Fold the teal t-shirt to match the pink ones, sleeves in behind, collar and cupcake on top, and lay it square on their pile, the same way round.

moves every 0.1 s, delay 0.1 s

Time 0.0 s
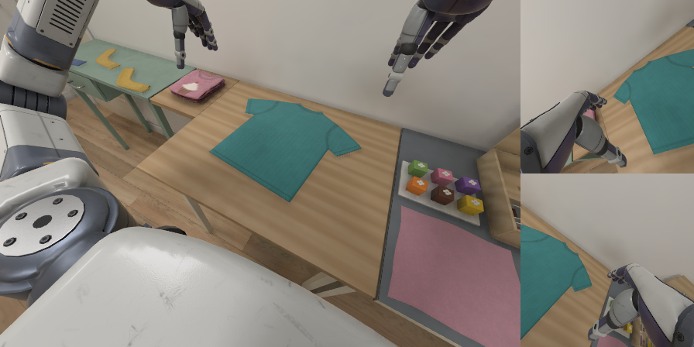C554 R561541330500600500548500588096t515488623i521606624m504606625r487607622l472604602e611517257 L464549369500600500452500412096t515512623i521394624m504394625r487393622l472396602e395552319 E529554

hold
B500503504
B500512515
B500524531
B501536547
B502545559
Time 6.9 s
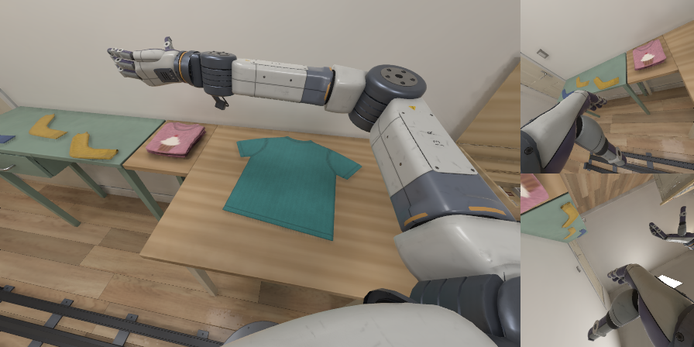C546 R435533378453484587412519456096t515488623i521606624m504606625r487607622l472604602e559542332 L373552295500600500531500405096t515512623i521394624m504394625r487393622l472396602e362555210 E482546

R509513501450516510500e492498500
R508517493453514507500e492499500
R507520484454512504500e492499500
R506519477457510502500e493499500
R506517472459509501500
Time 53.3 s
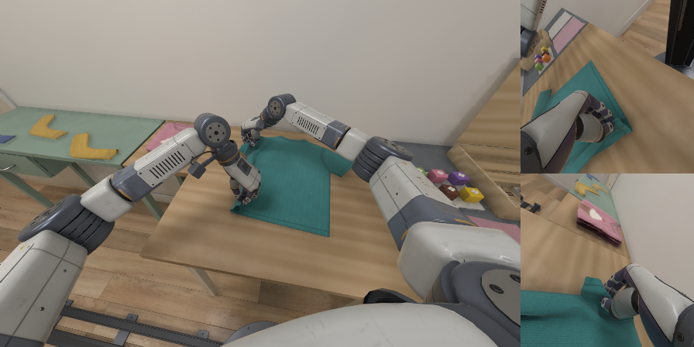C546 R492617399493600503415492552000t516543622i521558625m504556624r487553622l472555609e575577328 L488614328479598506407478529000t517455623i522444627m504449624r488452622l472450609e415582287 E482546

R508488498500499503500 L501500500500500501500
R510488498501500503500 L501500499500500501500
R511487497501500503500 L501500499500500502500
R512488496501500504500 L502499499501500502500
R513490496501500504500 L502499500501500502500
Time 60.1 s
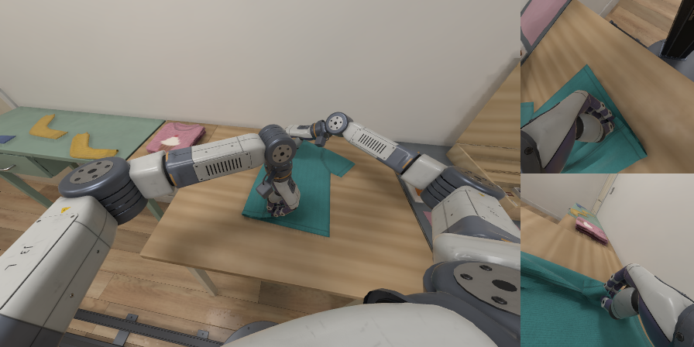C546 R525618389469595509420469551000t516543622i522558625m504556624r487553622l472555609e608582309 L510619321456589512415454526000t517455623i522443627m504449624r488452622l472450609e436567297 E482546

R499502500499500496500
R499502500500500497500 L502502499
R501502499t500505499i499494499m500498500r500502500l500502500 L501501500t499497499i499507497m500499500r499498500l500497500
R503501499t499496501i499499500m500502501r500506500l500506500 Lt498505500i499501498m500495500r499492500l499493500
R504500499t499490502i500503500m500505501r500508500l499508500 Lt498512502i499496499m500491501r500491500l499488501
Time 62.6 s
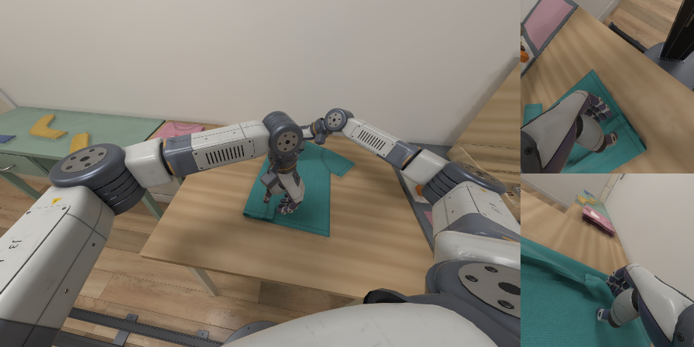C546 R530619388482598506415482550038t515520625i521574625m504574625r487574622l472576609e608579310 L512610321455589512415454526030t515476624i521431625m504430625r487430621l472428610e437560298 E482546

R504500499498499492500t500497500i500503500m500503500r500503500l500503500
R504500498498499492500
R504500499499498492500t500497500i500503500m500503500r500503500l500503500
R504500499498499493500
R505500498497499494500t500497500i500503500m500502500r500503500l500503500
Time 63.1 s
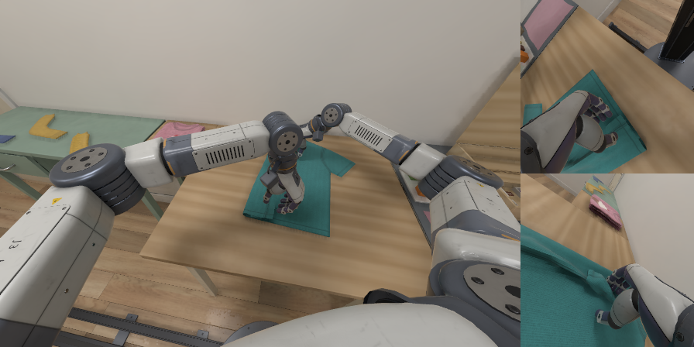C546 R532619387495600503413494548046t515516625i521578625m504578625r487578622l472580609e606577312 L512610321455589512415454526030t515476624i521431625m504430625r487430621l472428610e437560298 E482546

R506499498497499495500i500502500r500502500
R507498498497498495500t500497500i500502500m500502500r500502500l500502500
R507498498497498494500
R507498498497499494500t501498500i500502500m500503500r500502500l500502500
R507500497497499494500i500502500r500502500
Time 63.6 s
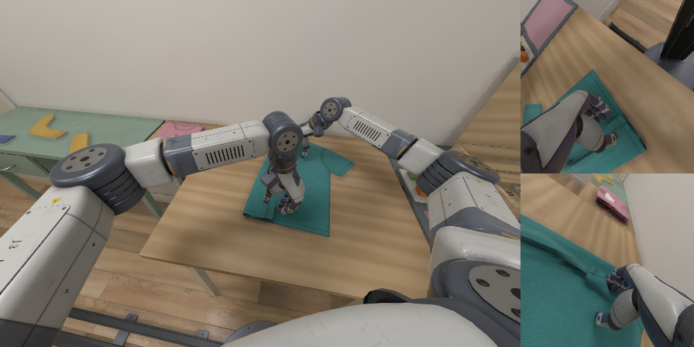C546 R536619386505600497412506546053t515513625i521581625m504581625r487581622l472584609e605576314 L512610321455589512415454526030t515476624i521431625m504430625r487430621l472428610e437560298 E482546

R508500497497499495500
R508500497t500499500
R509500497
R509500497
R509500497e506494497
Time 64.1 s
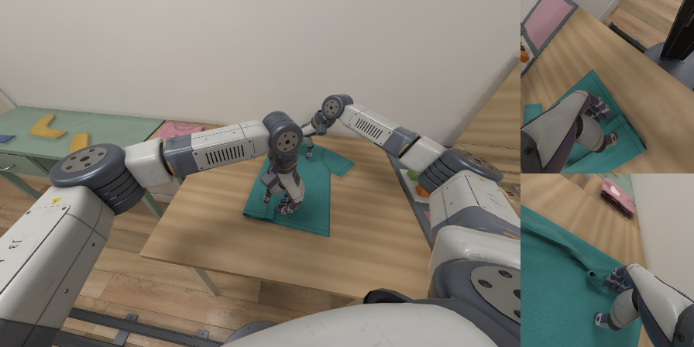C546 R540619385509599495412510545055t515512625i521582625m504582625r487582622l472584609e606575313 L512610321455589512415454526030t515476624i521431625m504430625r487430621l472428610e437560298 E482546

R509500497e507496495
R509500496e507497495
R509502496
R509501497
R509501497
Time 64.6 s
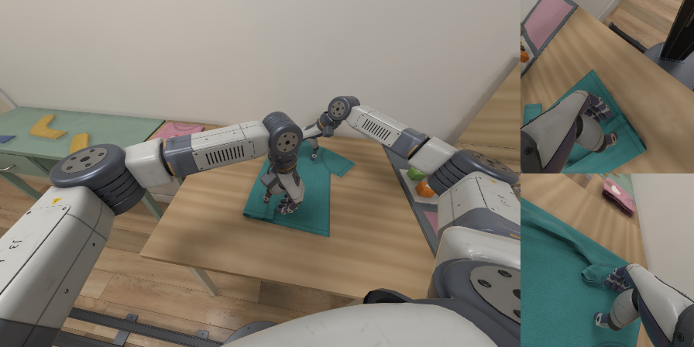C546 R544619383509599495411510545055t515512625i521582625m504582625r487582622l472584609e610573311 L512611320455589512415454526030t515476624i521431625m504430625r487430621l472428610e437560298 E482546

R509500496
R510500496
R511500496
R511500495
R511500495
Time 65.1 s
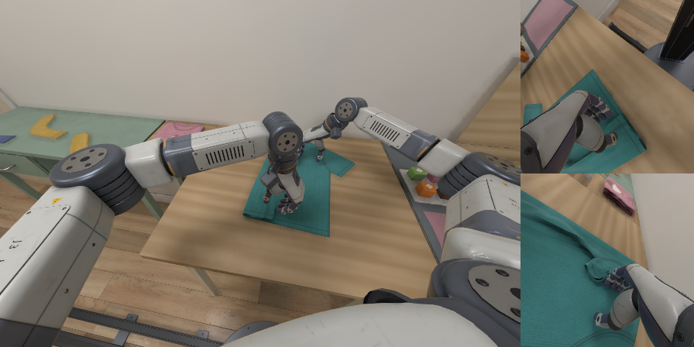C546 R549619381509599495411510545055t515512625i521582625m504582625r487582622l472584609e613572308 L512611321455589512415454526030t515476624i521431625m504430625r487430621l472428610e437560298 E482546

R512500495500500499500
R511500496
R511500496
R510500496
R510499496
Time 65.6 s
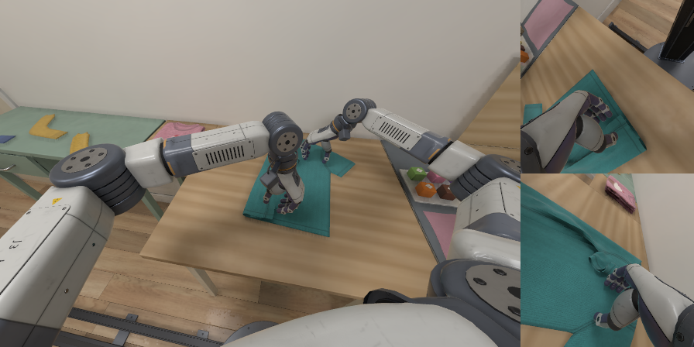C546 R555619379510599495411511545055t515512625i521582625m504582625r487582622l472584609e617571304 L512611321455589512415454526030t515476624i521431625m504430625r487430621l472428610e437560298 E482546

R509497497
R508494498
R507490498
R507486499
R506485499
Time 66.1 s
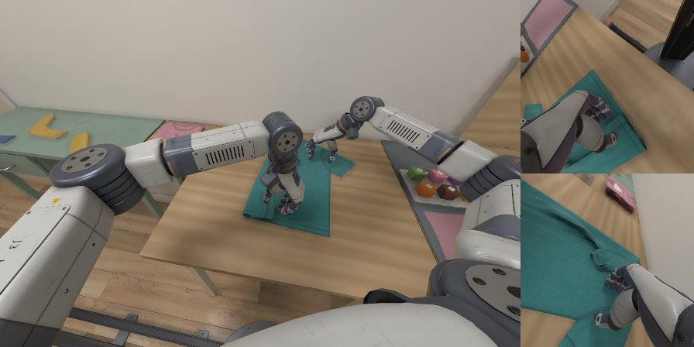C546 R559615378510599495412511545055t515512625i521582625m504582625r487582622l472584609e619569302 L512611320455589512415454526030t515476624i521431625m504430625r487430621l472428610e437560298 E482546

R504490499
hold
hold
hold
L503500499500500498500
L506499498500500497500
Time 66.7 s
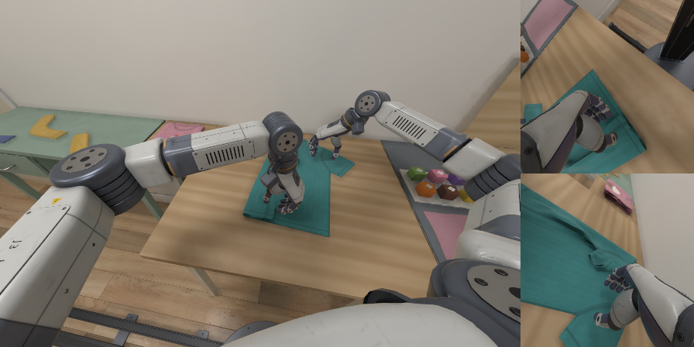C546 R560613377510599495412511545055t515512625i521582625m504582625r487582622l472584609e619569302 L512611320456589512415454527030t515476624i521431625m504430625r487430621l472428610e437560298 E482546

L509499497499499496500
L511499497499499496500e501496500
L513499497499499495500e501494500
L514499497499500494500e501494500
L515500495498500493500
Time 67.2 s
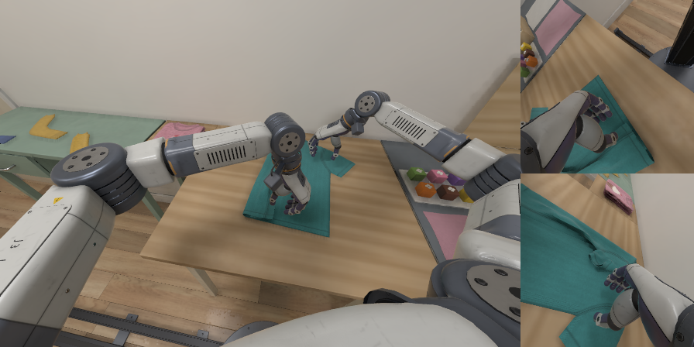C546 R560614377510599495412511545055t515512625i521582625m504582625r487582622l472584609e619569302 L519611319464593510411463526030t515476624i521431625m504430625r487430621l472428610e438560298 E482546

L515500495498499493500
L516499496498499493500
L517499496499499493500
L517500495499499493500
L518500494498499492500e504501501
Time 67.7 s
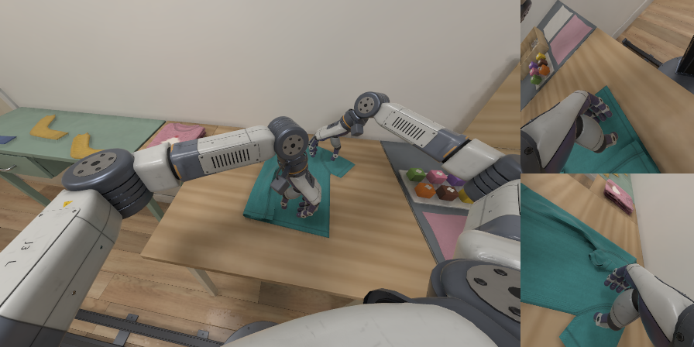C546 R560614377510599495412511545055t515512625i521582625m504582625r487582622l472584609e619569302 L526611316474596508407473526030t515476624i521431625m504430625r487430621l472428610e440564298 E482546

L518500495498499493500e504495501
L517501496498500493500e505497501
L517503495498500493500
L517506494498500494500
L517506495499500494500
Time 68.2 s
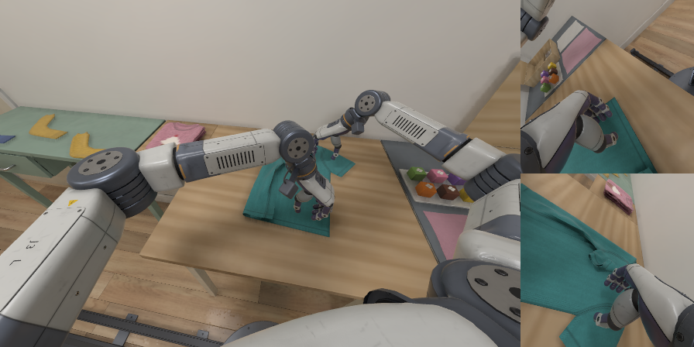C546 R560613377510599495412511545055t515512625i521582625m504582625r487582622l472584609e619569302 L535611314485599504405485526030t515476624i521431625m504430625r487430621l472428610e442563298 E482546

L517507496499500494500
L515508497499500494500
L514508496499500495500
L513508496499500496500
L512507496499500496500
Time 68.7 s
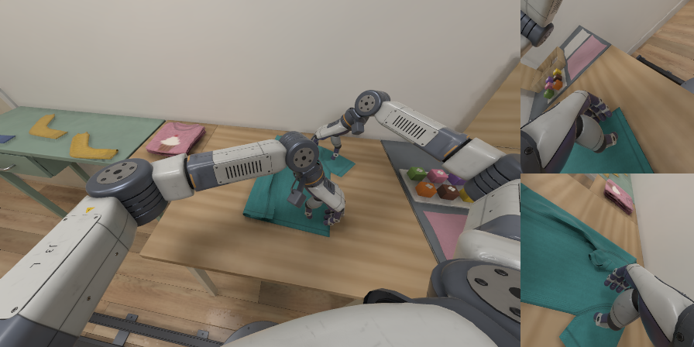C546 R560613377510599495412511545055t515512625i521582625m504582625r487582622l472584609e619569302 L543615312494600502404494526030t515476624i521431625m504430625r487430621l472428610e445569297 E482546

L510507497499500496500
L508505498499500497500
L505503499499500498500
L502501499
hold
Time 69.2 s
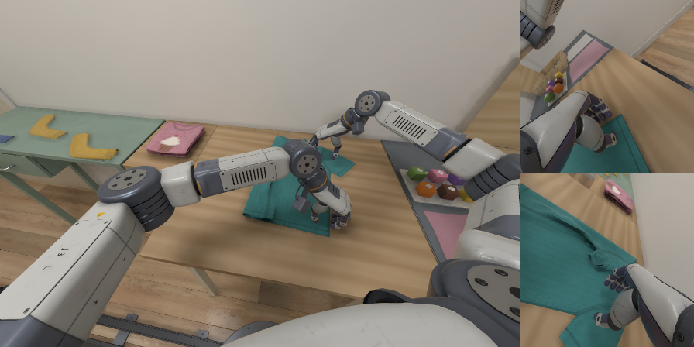C546 R560613377510599495412511545055t515512625i521582625m504582625r487582622l472584609e619569302 L547617311499600500404499526030t515476624i521431625m504430625r487430621l472428610e447572297 E482546

hold
hold
R492498503500499500500
R484495506500497500500
R478494508499496499500
R479495507499497499500
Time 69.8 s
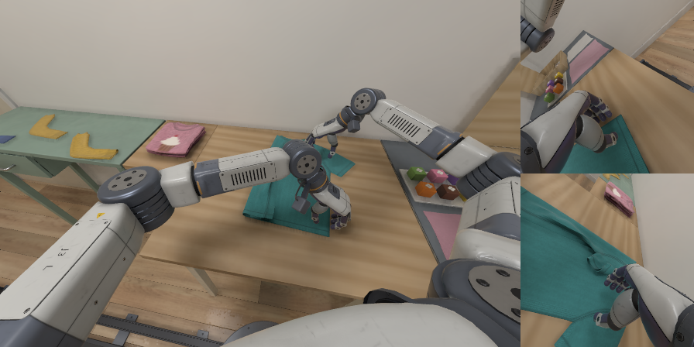C546 R555611379510599495410511542055t515512625i521582625m504582625r487582622l472584609e616570306 L547617311499600501404498526030t515476624i521431625m504430625r487430621l472428610e447572297 E482546

R480496506499497499500
R481497506500497499500
R481498506500496499500
R481499506500496499500e487500511
R482499505500497499500e487499511
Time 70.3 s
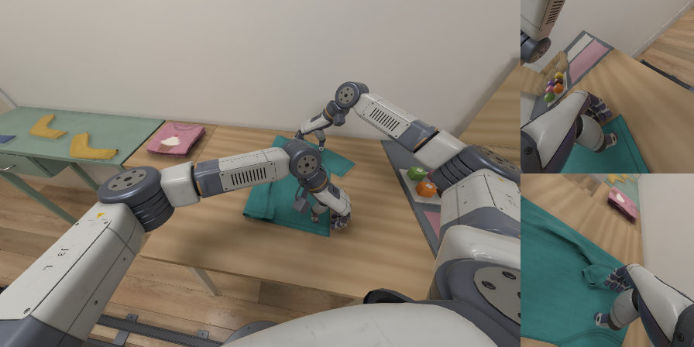C546 R545610382512599495408513537055t515512625i521582625m504582625r487582622l472584609e608571312 L547617311499600501404498526030t515476624i521431625m504430625r487430621l472428610e447572297 E482546

R482499505500497499500e487498511
R482501505e487501510
R483502505
R482504504
R483505504
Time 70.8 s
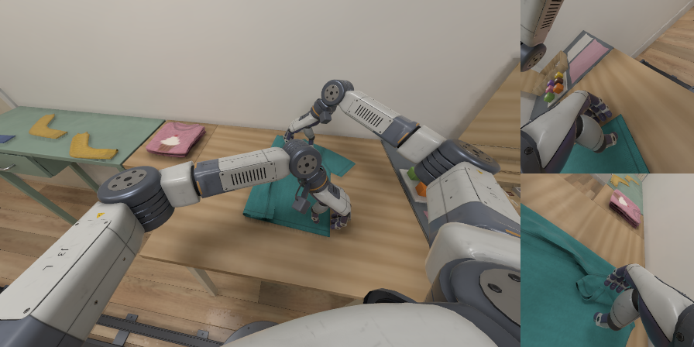C546 R537610384513599495407514535055t515512625i521582625m504582625r487582622l472584609e602571317 L547617311499600501404498526030t515476624i521431625m504430625r487430621l472428610e447572297 E482546

R485507503
R489508503
R494509502
R497509501
R499510500
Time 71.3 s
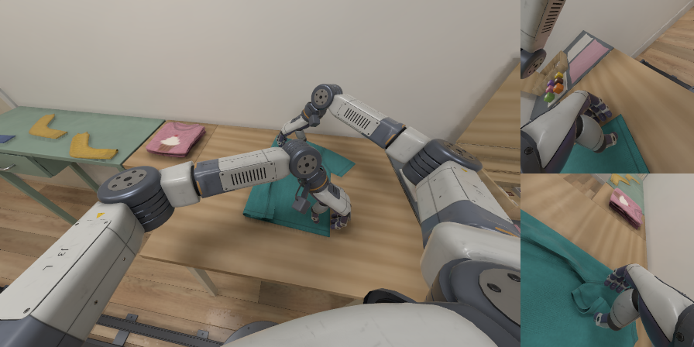C546 R532614386513599495407514535055t515512625i521582625m504582625r487582622l472584609e599573319 L547617311499600501404498526030t515476624i521431625m504430625r487430621l472428610e447572297 E482546

R499511500
R500510500
R500507500
R503504499
R505502499
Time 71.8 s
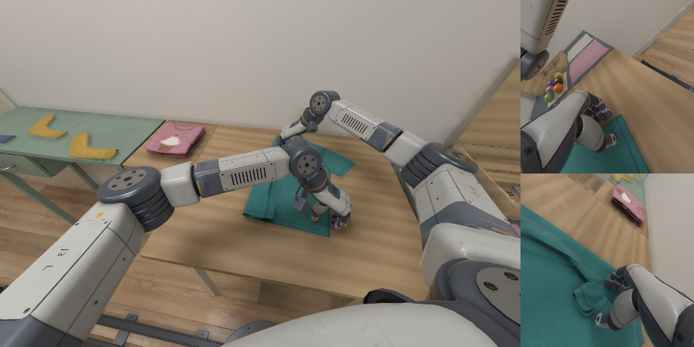C546 R532618386513599495407514535055t515512625i521582625m504582625r487582622l472584609e599575319 L547617311499600501404499526030t515476624i521431625m504430625r487430621l472428610e447572297 E482546

R508502498
R509501498
R510501498
R509500498
R509501498
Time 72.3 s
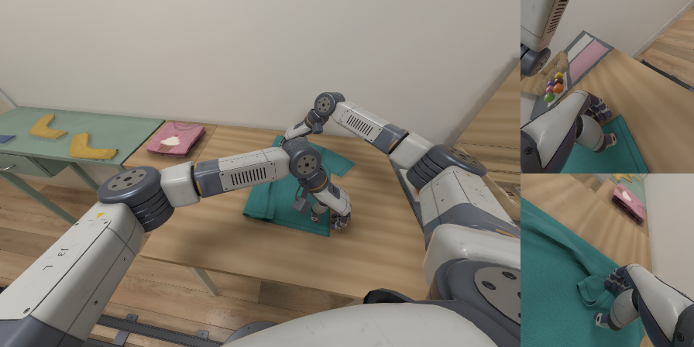C546 R536619385513599495407514535055t515512625i521582625m504582625r487582622l472584609e602575317 L547617311499600501404499526030t515476624i521431625m504430625r487430621l472428610e447572297 E482546

R509500499
R510500499
R510500499
R510500498
R510500499
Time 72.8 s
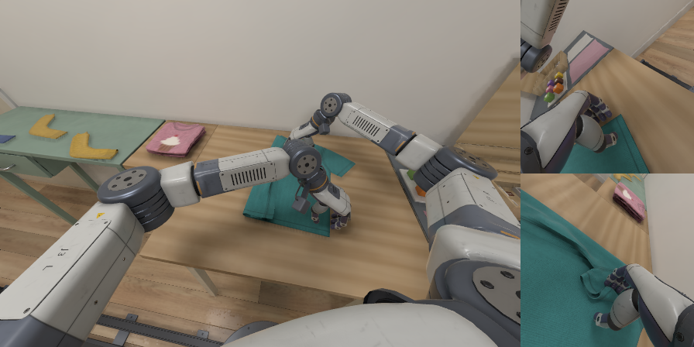C546 R541619384513599495407514535055t515512625i521582625m504582625r487582622l472584609e604574315 L547617311499600501404499526030t515476624i521431625m504430625r487430621l472428610e447572297 E482546

R511500499
R511500499
R510500499
R510500499
R512500499
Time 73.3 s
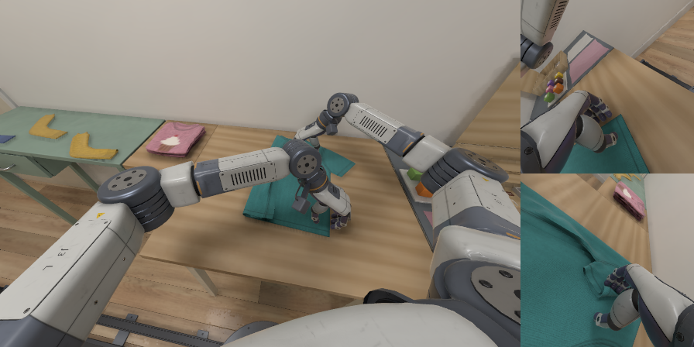C546 R546619384513599495407514535055t515512625i521582625m504582625r487582622l472584609e607574313 L547617311499600501404499526030t515476624i521431625m504430625r487430621l472428610e447572297 E482546

R512500499
R512500499
R512500499
R513500499
R512500499
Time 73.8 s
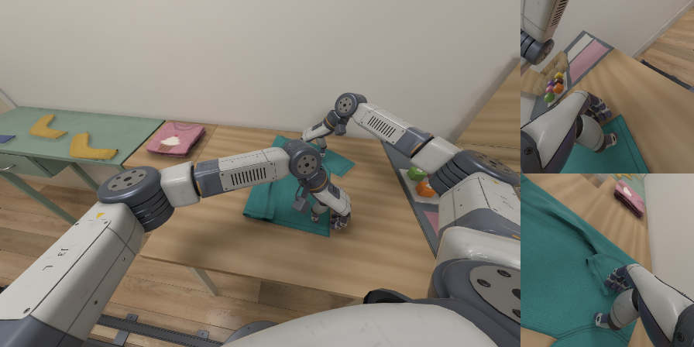C546 R552619383513599495407514535055t515512625i521582625m504582625r487582622l472584609e610573310 L547617311499600501404499526030t515476624i521431625m504430625r487430621l472428610e447572297 E482546

R512500499
R511500499
R511500499
R510500499
R509500499
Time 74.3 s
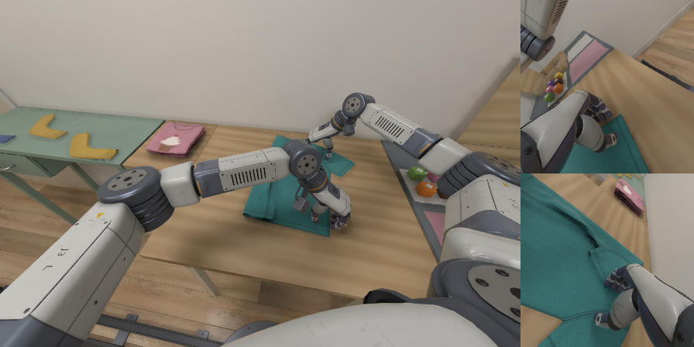C546 R557619383513599495407514535055t515512625i521582625m504582625r487582622l472584609e613573308 L547617311499600501404499526030t515476624i521431625m504430625r487430621l472428610e447572297 E482546

R508499499
R508498499
R508497499
R507496498
R507495498
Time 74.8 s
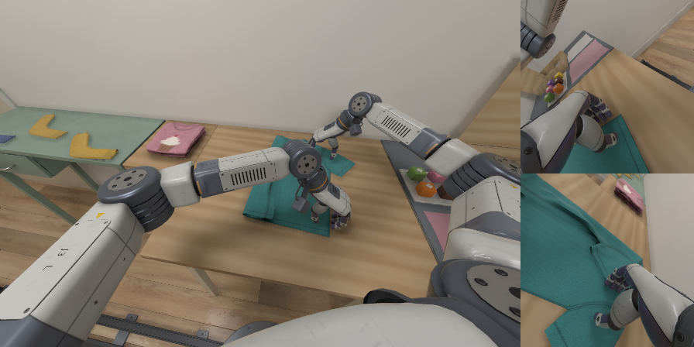C546 R561618382513599495407514535055t515512625i521582625m504582625r487582622l472584609e614572306 L547617311499600501404499526030t515476624i521431625m504430625r487430621l472428610e447572297 E482546

R507494498e504493498
R507493499
R506492499
R505492498
R505492498
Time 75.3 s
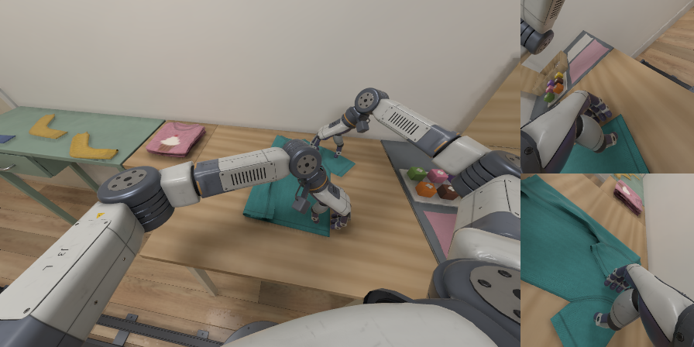C546 R565614381513599495407514535055t515512625i521582625m504582625r487582622l472584609e616569305 L547617311499600501404499526030t515476624i521431625m504430625r487430621l472428610e447572297 E482546

R505492498
hold
R501498500
hold
hold
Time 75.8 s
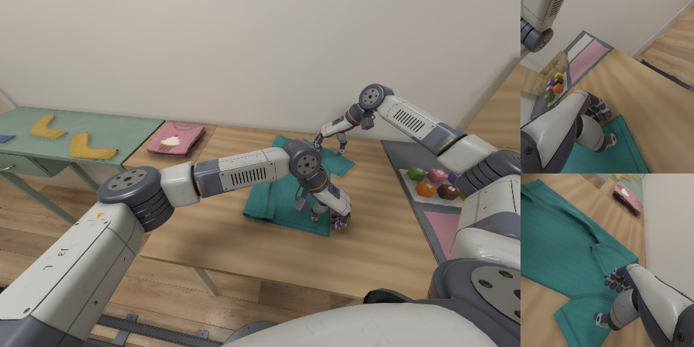C546 R566612381513599495407514535055t515512625i521582625m504582625r487582622l472584609e617569305 L547617311499600501404499526030t515476624i521431625m504430625r487430621l472428610e447572297 E482546

R503500499500501501500m500499500
R506500499501503502500t500501500i500499500r500499500l500499500
R509500498502506503500t500506500i500497500m501498500
R509500498502507503500t500501500i500499500m501500500r500498500l500498500 L500501501500500499500
R511500497502508504500t500505500i500497500m500498500
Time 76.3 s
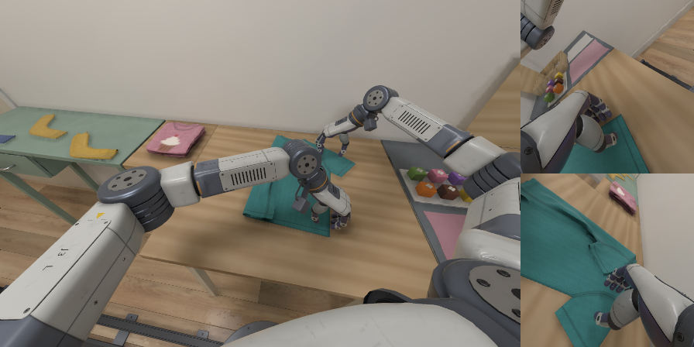C546 R569612380509600496410510542050t515515625i521580625m504581625r487581622l472583609e620568301 L547617311499600501404499526030t515476624i521431625m504430625r487430621l472428610e447572297 E482546

R511501497502508504500t500500499i500499500m500499500r500498500l500498500
R512501497502509505500t500505500i500497500m500498500
R512502497503509505500t499500500i500499500r500498500l500498500 L500501500500500499500
R512502497503510505500t500504500i500497500m500498500
R510502497503509504500t500498500i500499500
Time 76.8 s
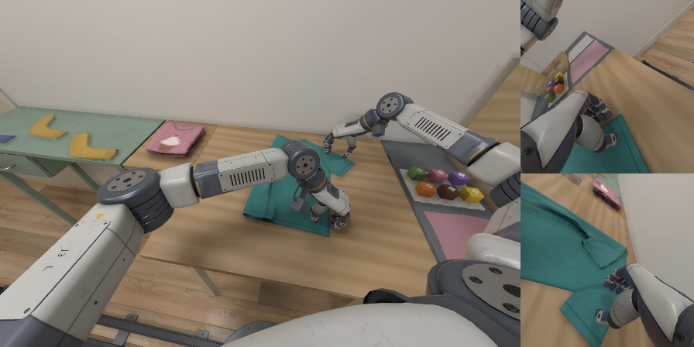C546 R574613379501600500416501554045t515518624i521577625m504579625r487579622l472580609e626565293 L547618311500600501404500526030t515476624i521431625m504430625r487430621l472428610e446573297 E482546

R510503498502507504500 L500501500499500499500
R509504498501504502500i500501500
R508505498500502501500t500499500
R507505499
R506506499 L499501500500500499500
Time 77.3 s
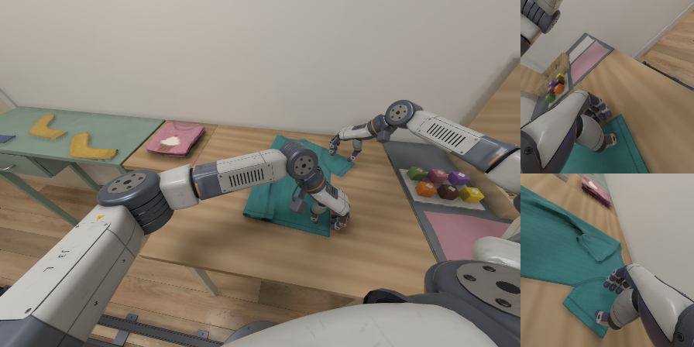C546 R578615378498600501420497560046t515516624i521577625m504578625r487578622l472580609e629563289 L547618311501600500404501526030t515476624i521431625m504430625r487430621l472428610e446574296 E482546

R506507499
R504506499
R504505499
hold
hold
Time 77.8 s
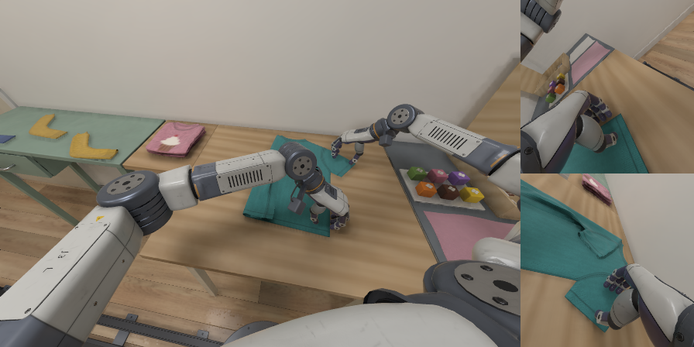C546 R580618378498600501420497560046t515516624i521577625m504578625r487578622l472580609e629563288 L547618311502600500404502526030t515476624i521431625m504430625r487430621l472428610e445574296 E482546

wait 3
R500502500 L500502500
R500505500 L499504501
R500508500 L498507501
R500509500 L498507501
R499508500 L499507500
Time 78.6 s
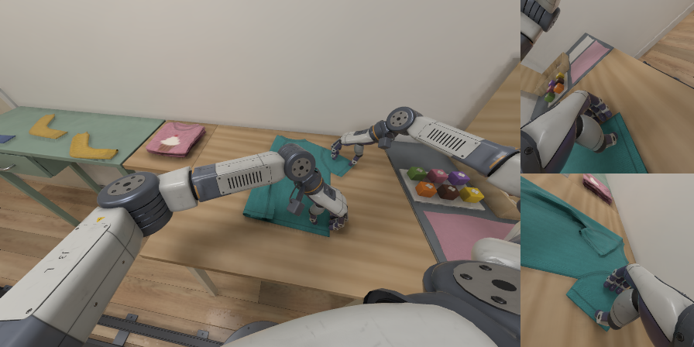C546 R580620378498600501420497560046t515516624i521577625m504578625r487578622l472580609e629564288 L546620311502600500404502526030t515476624i521431625m504430625r487430621l472428610e445576296 E482546

R500506500 L500505500
R500505500 L500504500
R500504500 L500504500
R500504500 L500504500
R500505500
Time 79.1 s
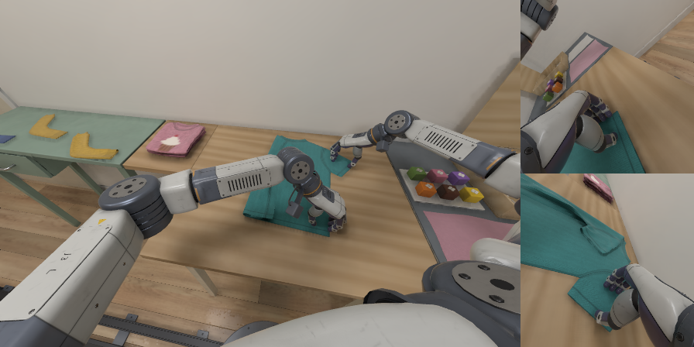C546 R580622378498600502420497560046t515516624i521577625m504578625r487578622l472580609e629564289 L546622311502600500404502526030t514476624i521431625m504430625r487430621l472428610e445577296 E482546

hold
Lt501500500
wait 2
R500505501t500504500i500498500m500499500r500493500l500494500
R499505501t501511499i500494499m500497499
R499505502t501517497i500491499m500495499
R498504502t501518497i500491499m500495499r500497500l500497500 Lt502500500
R498504502t501513497i500493499m500495499r500497500l500496500
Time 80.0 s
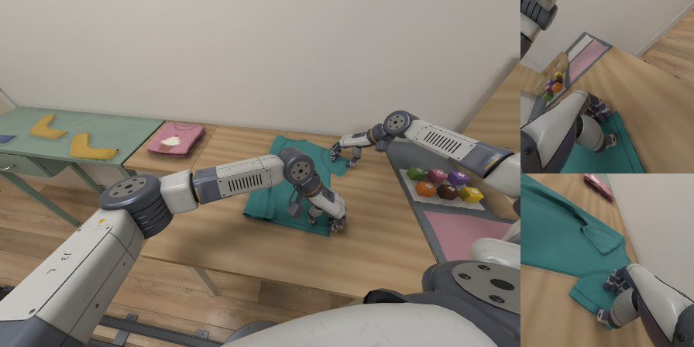C546 R580622378498600501420498560030t515527623i521570625m504574625r487572622l472574609e629565290 L546622311502600500404502526030t514476624i521431625m504430625r487430621l472428610e445577296 E482546

R498503502t501508499i500494499m500495500r500496500l500495500
R498503501t501505499i500495499m500495500r500495500l500495500 Lt501498500i500501500m500501500r500506500l500505500
R499504501t500503500i500496500m500495500r500496500l500496500 L499503500t501491498i500505499m500503499
R499504501t500504500i499495500m500496500r500496500l500496500 L498504500t501485497i500508498m500504499
R499504502t500502500m500497500r500497500l500496500 L498503501t501484496i500508498m500504499l500502500
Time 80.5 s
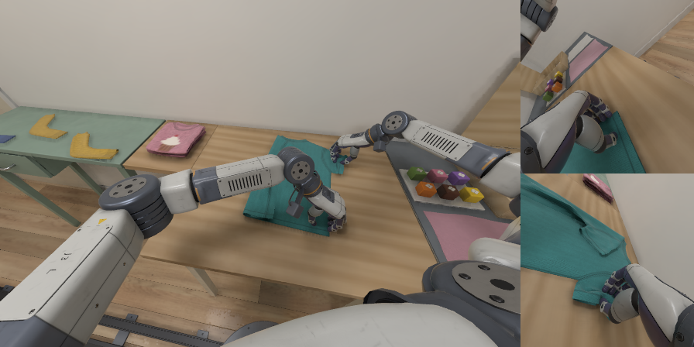C546 R578622379497600502420497560011t516538621i521563624m504566624r487565622l472567609e628565290 L546622311502600500404502526023t515471623i521434625m504432625r487435622l472433610e445577296 E482546

Rt500504499i500496499m500497500r500496500l500496500 L498503501m500504499r500501500l500502500
R499505502t500502499m500497500r500496500l500497500 Lt501494499i500504500m500504500r500502500l500503500
Rt500505499i500496499m500497500l500497500 L498502501t500496500r500503500l500503500
R499504501 L498503501i500503499m500503500r500503500l500503500
R499504501t500505499m500498500r500499500 Lt500496499i500504499m500503500r500504500l500504500
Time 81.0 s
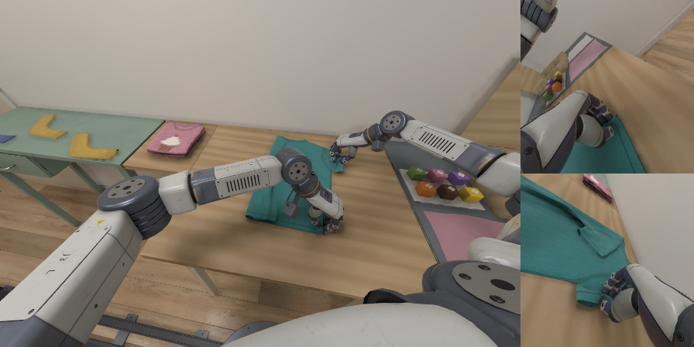C546 R578623380497600502420497560005t516541621i521559623m504562624r487560622l472562609e628566291 L545623312503600500404502526003t516458621i521441624m504438624r487438621l472437610e444577296 E482546

R498504502t500506498i500496499m500498500r500498500l500499500 L498504501t500496499i500505499m500503500
R498505502m500498500l500499500 L497503502
R497505503m500498500 L496504502t501495498m500502500r500502500l500502500
R497504503i500496499r500499500l500499500 L496504502i499505499m500502500r500502500
R496504503t500506498l500499500 L496504502t501494498m500502500r500502500l500502500
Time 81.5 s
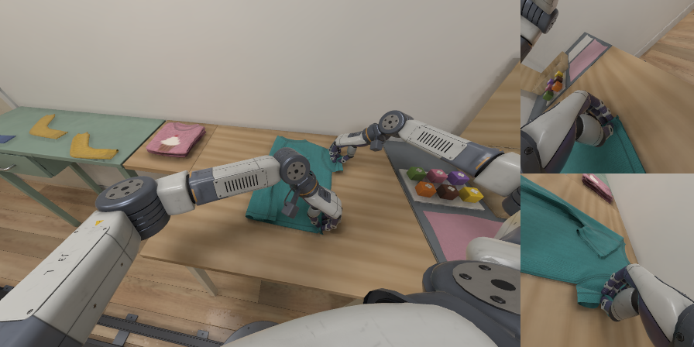C546 R577623381498600502420497560002t516541621i521558623m504559623r487558622l472560609e627567292 L544623312503600500404503526000t516457621i521442624m504441624r487442622l472441610e443578296 E482546

R497504503m500499500r500499500 L496504502i499506499
R498505502t501507498l500499500 Lm500502500r500502500
Ri500496499 Lt501493498i500507498l501501500
Rr500499500l500499500 L498504502m500502500l501502500
Ri499495499m500499500 Lt501492497i500507498m500502499r500501500
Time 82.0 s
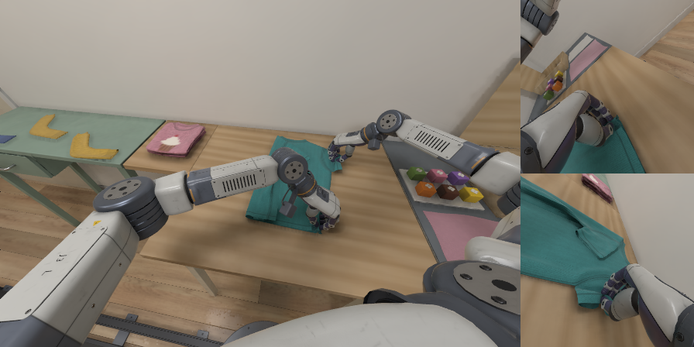C546 R576622381498600502420497560001t516542621i521558623m504558623r487557622l472559609e627567293 L543622312503600500404503526000t516457621i521443624m504443624r487445622l472443610e442578296 E482546

Rl500499500 Lm500503499r500502500
Rt500508497m500498500 Lt501492497i500508498
Ri500495499r500499500
Rl500499500 Lt501491497l500501500
Ri500494499 Lr500501500
Rt501509497m500498500 Li499508497
R500505500r500499500l500499500 Lm501503499l500501500
R500503500499500499500t501510497i500494498 L499504501t501490496
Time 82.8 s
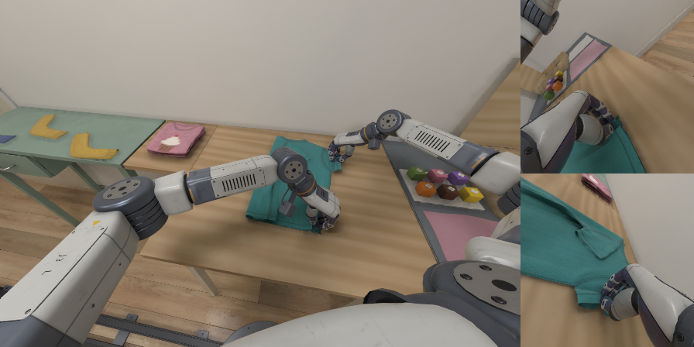C546 R576622381497600502420497560001t516541622i521556624m504557624r487555622l472557609e627567293 L543622312503600500404503526000t516457622i521443625m504444624r487447622l473445610e442577296 E482546

R500501501m500498499r500499500l500499500 L499503501500500500500
R499499501499500499500i500493498m500497499r500499500l500499500 L499502501
R499497501499500499500t501511496r500499500l500499500 L499501501
R498495501500500498500r500499500 L499500501500500500500
R498493501500500498500m500497499r500499500l500499500 L499499501500500499500
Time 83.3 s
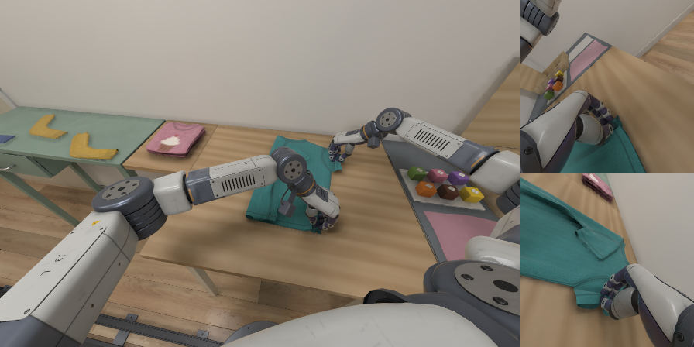C546 R575621381499600501420499560000t516542622i521557625m504556624r487554622l472556609e626567293 L543622312503600499404503526000t516457622i521443625m505445624r487447622l473446610e442577295 E482546

R497492501i499492497r500499500 L499497501
R497492501499500499500l500499500 L499496500500500499500
R497492501499500498500r500499500 L499496500500500499500
R496491501 L498497501
R495491501500500498500 L498497501499500498500
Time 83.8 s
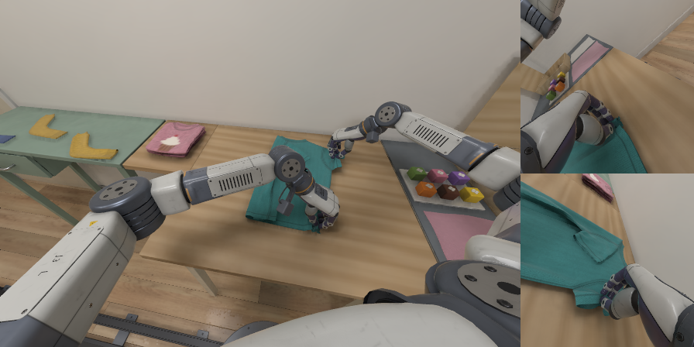C546 R574617381502600500420502560000t516542622i521557625m504556624r487552622l472554609e625566294 L542621312505600499404505526000t516457622i521443625m505445624r487447622l473446610e440578295 E482546

R495491501500500497500 L498496501
R494490502499500496500 L498496500499500498500
R492490502499500496500t501511496 L497495500500500498500
R490490503499499496500 L497496500499500498500e494497500
R489490503499499496500 L496495501499500498500e494493501
